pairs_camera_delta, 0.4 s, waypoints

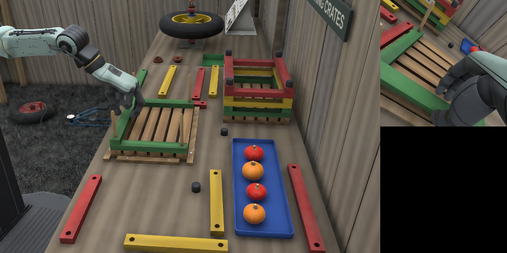R -201 -49 1153, 1 85 52, 100 4 -9, 28, tips 19 31 149, 31 78 150, 8 78 150, -14 52 67. Base. Camera 1483, 0 -86 -52

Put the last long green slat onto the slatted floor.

position x=+4 y=-68 z=+44 rotation rx=-0.2 ry=-0.9 rz=-0.1 grip=+17 thumb thumb_x=+0 thumb_y=-7 thumb_z=+0 index index_x=+0 index_y=+10 index_z=-1 middle middle_x=+0 middle_y=+9 middle_z=+0 ring ring_x=+1 ring_y=-1 ring_z=+7 | base forward=+0 left=+0 turn_left=+0.0
